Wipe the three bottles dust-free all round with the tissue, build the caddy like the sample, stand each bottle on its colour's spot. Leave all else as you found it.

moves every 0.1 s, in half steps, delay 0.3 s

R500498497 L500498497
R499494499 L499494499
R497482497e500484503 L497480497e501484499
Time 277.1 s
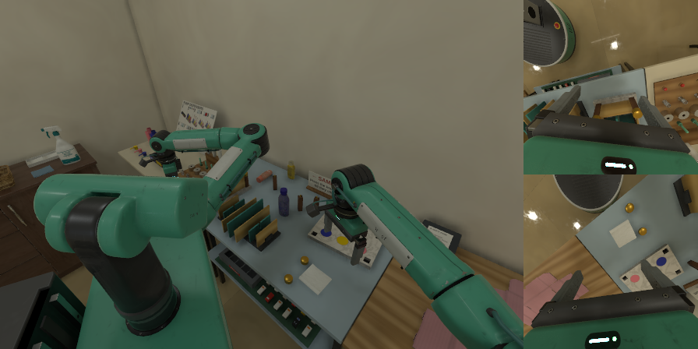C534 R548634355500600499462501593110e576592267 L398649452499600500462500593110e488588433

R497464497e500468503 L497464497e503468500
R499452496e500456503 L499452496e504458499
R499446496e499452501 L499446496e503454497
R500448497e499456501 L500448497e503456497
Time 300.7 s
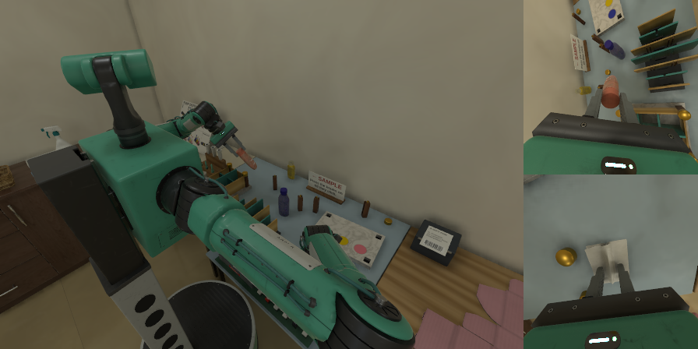C534 R534689363500600500570500428026e532589282 L471620467557582496424552461032e384615531

hold
R499502499500500500496
hold
R497502497500500500496
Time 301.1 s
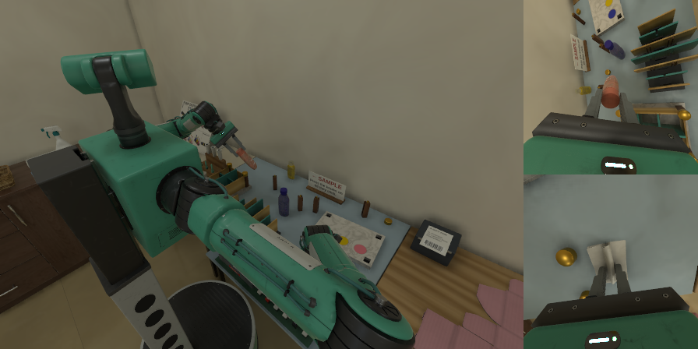C534 R534689363500600500570500429018e532589282 L471620467557582496424552461032e384615531

hold
R497502500500500500497
hold
R499502499500500500497
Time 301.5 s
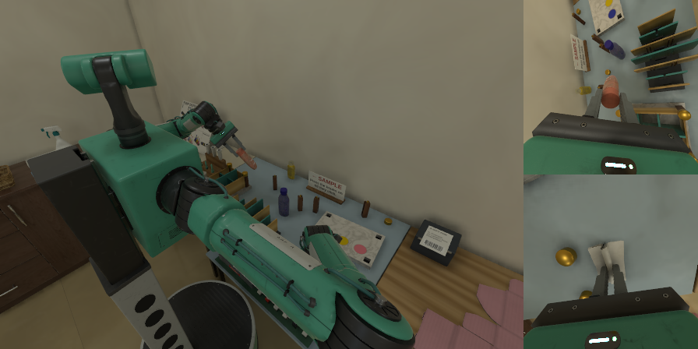C534 R534689363500600500570500429011e532589282 L471620467557582496424552461032e384615531

hold
hold
hold
hold
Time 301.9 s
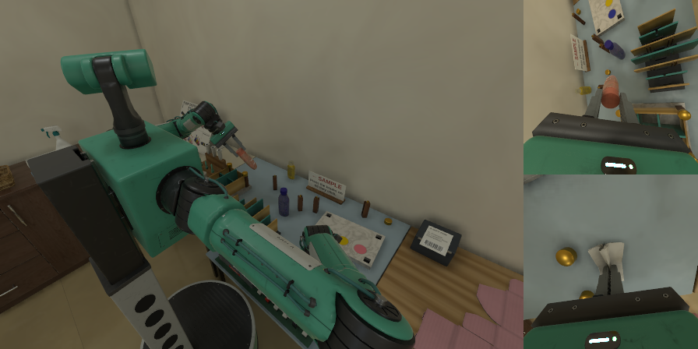C534 R534689363500600500570500429003e532589282 L471620467557582496424552461032e384615531

R499502499500500500505
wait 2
R497460500500502500500
R494422506499504501500e476492476 Le501500499
R477416531500510506500
R458428560501518513500
R452436577501522516500
R451440581501524516500
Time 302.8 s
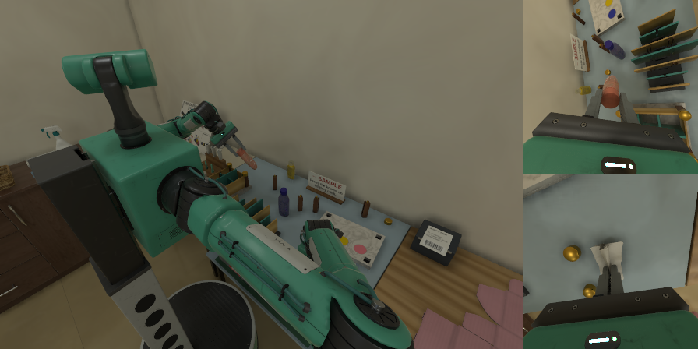C534 R534681364499600500569500428003e529587279 L471620467557582496424552461032e385615531

R449442583500524517500
R448440581501524518500
R448440581501524518500e552506580
R448440581498524518500e552498583
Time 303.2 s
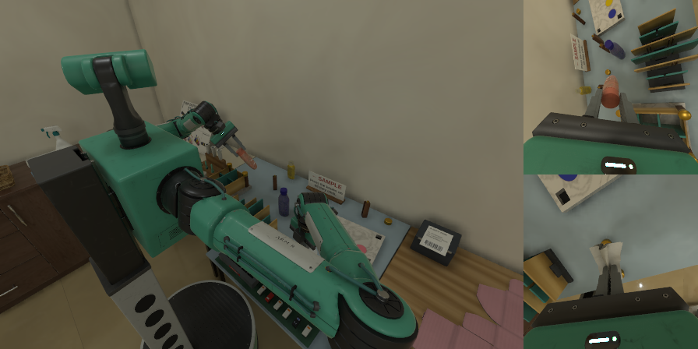C534 R525667379490599501557507418003e537591287 L471620468557582496424552461032e384615531

R449440580497524517500
R448440581497524517500
R448440581497524517500
R451440581495524518500
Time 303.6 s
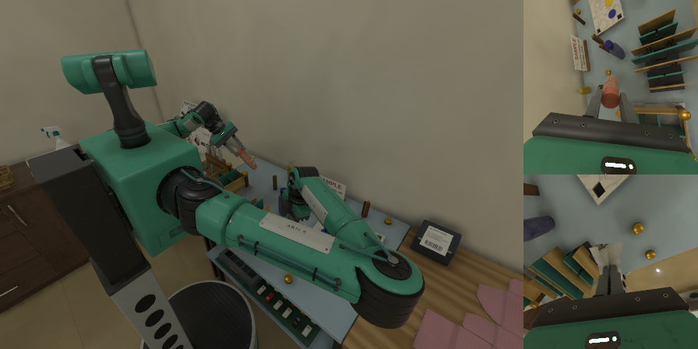C534 R514654397477597504539513409003e548593305 L471620467557582497424552461032e384615531

R449440580495522518500
R449438580495522518500
R449438580495522518500e517482592
R451440581494522520500e507478591
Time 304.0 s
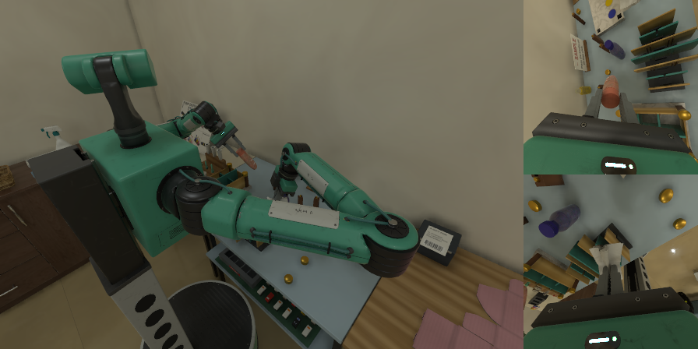C534 R503641415466594506520513403003e557592325 L471620467557582496424552461032e384615531

R451440581493522518500
R454444576493520518500
R464460555496516513500
R477482531497510508500
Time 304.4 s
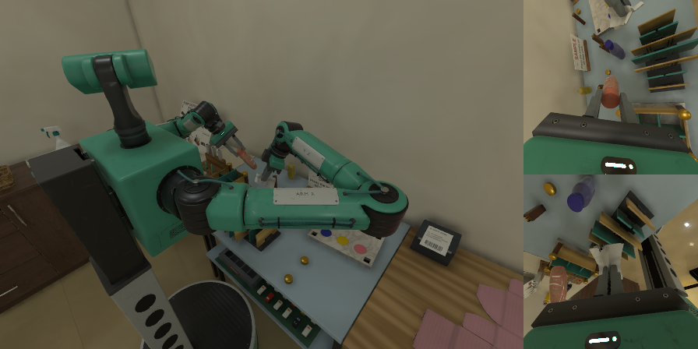C534 R493627433454588508502510401003e560588346 L471620467557582497424552461032e385615531

R490496513
hold
R499502499
hold
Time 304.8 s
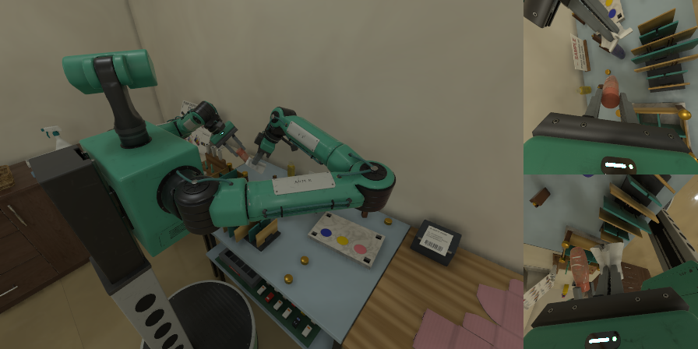C534 R485619446447584510489505401003e560586360 L471620468557582496424552461032e385615531

hold
hold
hold
hold
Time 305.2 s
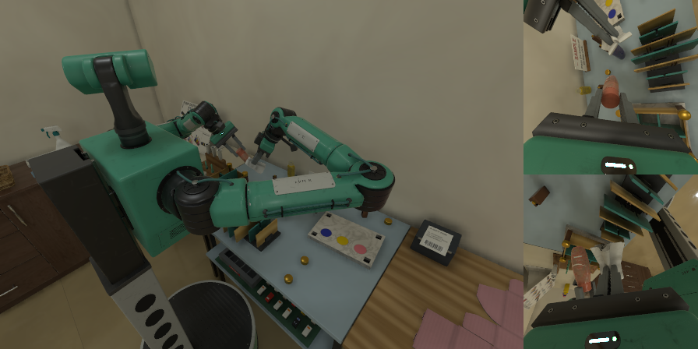C534 R485619447446584510489505401003e560586361 L471620468557582496424552461032e385615531

R499500496
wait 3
R497508528514522497500 L501496496501498499500
R496516557528542498500 L503494494
R495516564533544499500 L500494494
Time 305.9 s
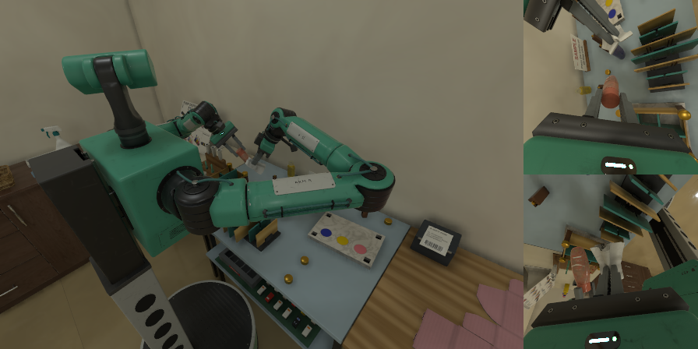C534 R485620446446584510489505401003e560586360 L471620468557582496424552461032e385615531

R488508559530540499500
R472494546518524499500
R463488531508510500500
R480508514 L497498500503504500500
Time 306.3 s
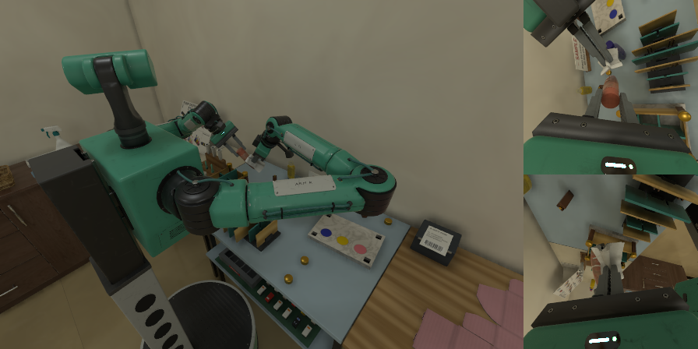C534 R484623457454580539463522410003e560587358 L472619467558582497424552461032e386615531

R507536502 L499498499506506500500
R528554498 L500498497506508500500
R537560501500498500500 L501498496506508500500
R532556505e500526486 L500496497506508497500
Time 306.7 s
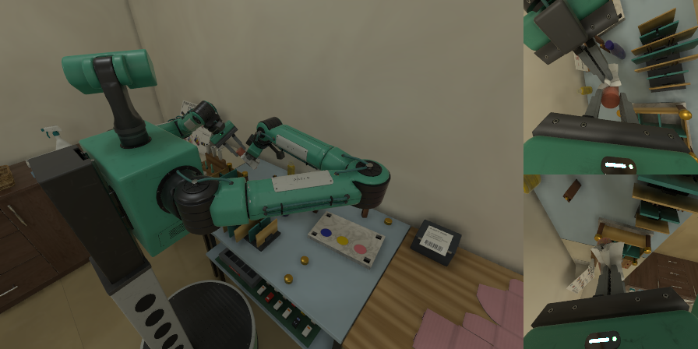C534 R479624463457577547457528414003e559587364 L471619467558582497424553463032e386615531

R522544509 L499496499506508497500
R500508503497500500500 L497496497504510499500
R480470497 L499496496503510497500
R465444495499498499500 L500496497504508496500
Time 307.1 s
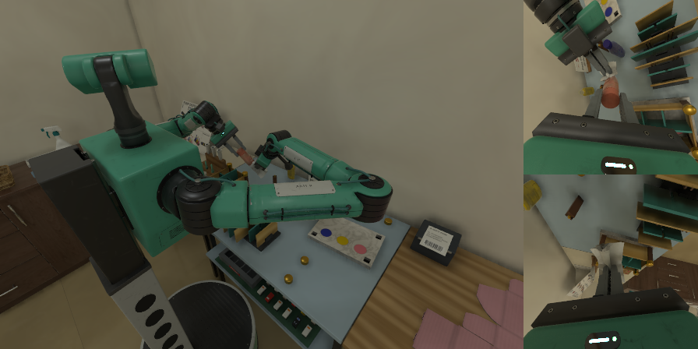C534 R487636464456577546457527414003e560594359 L472619467557582499421554470032e386613531

R456434498 L500498497504508496500
R459440501500498500500 L499498496504508499500
R470454504 L499498499504508499500
R493490501499498501500 L499498499504508499500
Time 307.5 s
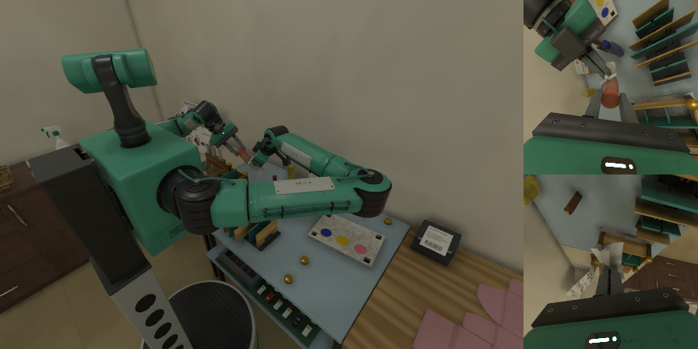C534 R483630464456578545458526413003e560592361 L472619467557582498420555478032e386613532

R516526499 L500498497504508499500
R531550498 L500498497506508500500
R538560499e500526480 L500496497506508500500
R533558502499498499500 L499496496506508497500
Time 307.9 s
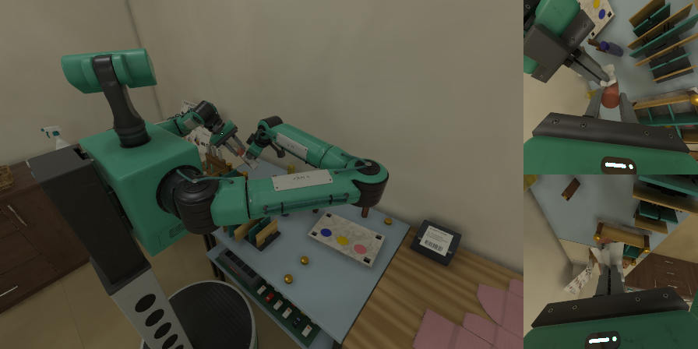C534 R479624464456578544459526413003e559588366 L471619467557582498419556484032e385612532

R523544506 L497496497504508496500
R500506503 L499496499503508497500
R480468500 L500496497503508497500
R465444498500498500500 L499498496504508499500
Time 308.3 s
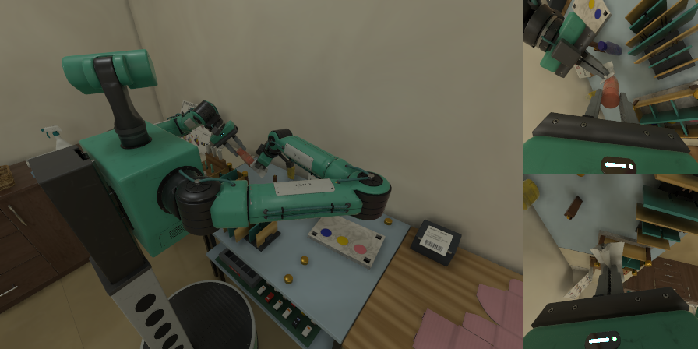C534 R487636465455578543460525412003e560593361 L472619467557582499418556492032e386612532

R456436498 L499498496504508499500
R459440501 L500498497503508497500
R470454501500498500500 L499498499504508496500
R493490501 L499498499506508497500
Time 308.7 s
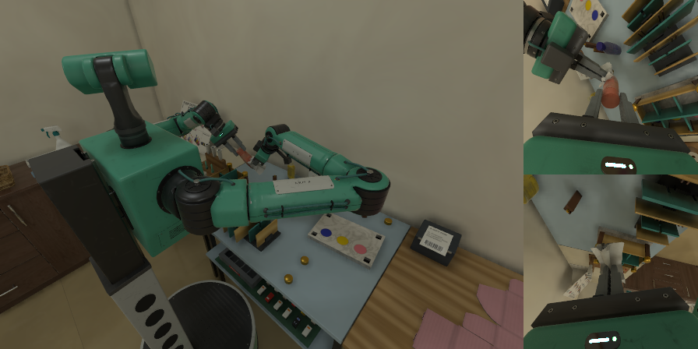C534 R483629465455579542460525412003e560592363 L472619467556582498417556498032e386611532

R516524502 L500498497506508500500
R533550502500500500500 L500498497506506500500
R540560501 L499496496504506499500
R533558502499498499500 L499496496504508499500
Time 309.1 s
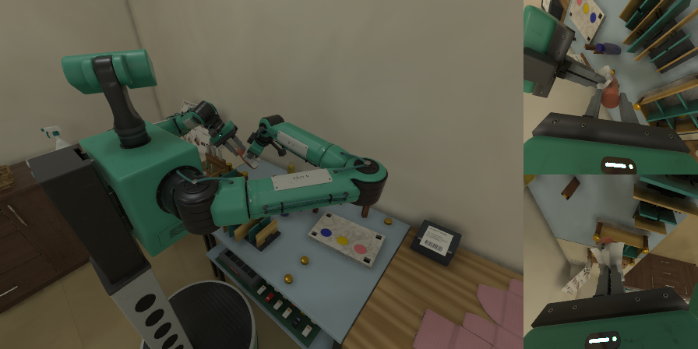C534 R480624465454579542461524411003e559587367 L471619467558582498418558505032e385611532

R521544502 L500496497504508499500
R500506500 L500496497503508497500
R482470498500500500500e500478511 L499496496504508496500
R465444501 L497496497504508496500
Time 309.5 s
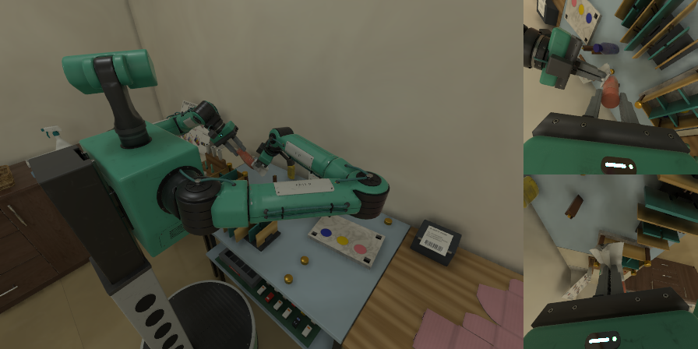C534 R488636466454579541462524411003e559594363 L472619467556583499418556512032e385610533

R459438501500498500500 L500496497503508497500
R470458501 L500498497501506499500
hold
R496496499499500501500
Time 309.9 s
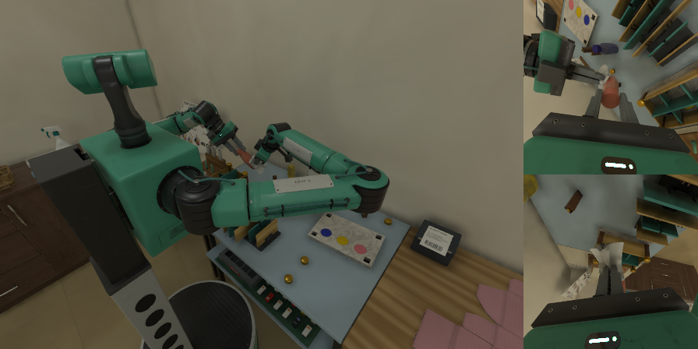C534 R484629466454579540462524410003e559591364 L471619467557582499419556518032e385609533

hold
hold
R496500499
R490492498 L499496499500502497500
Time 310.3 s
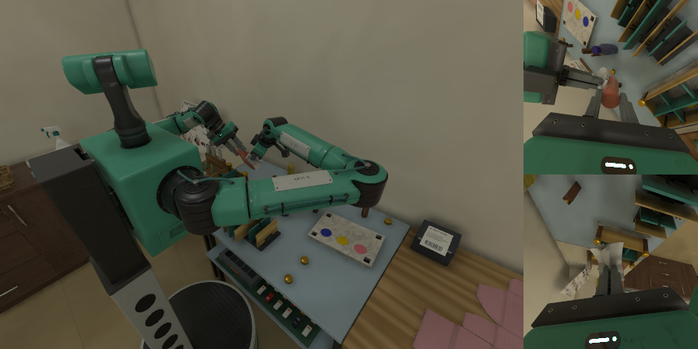C534 R482626466453579539463523410003e559589367 L472619467557582498420556520032e385609533

R480474497 L500496497503504497500
R483476497 L500498497506506497500
R501506501500498500500 L499498499507508499500
R523536503 L499498499506508500500e494492503
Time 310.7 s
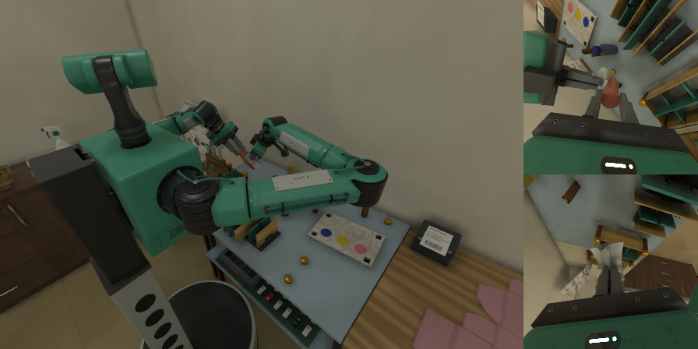C534 R481624466454579539463523410003e559588367 L472619467557582498420556521032e385609533

R537554501 L501498499504508499500
R537560498499500499500 L500496497504508499500
R528556498499498499500 L499496496506510497500
R513532499 L500496497506510497500
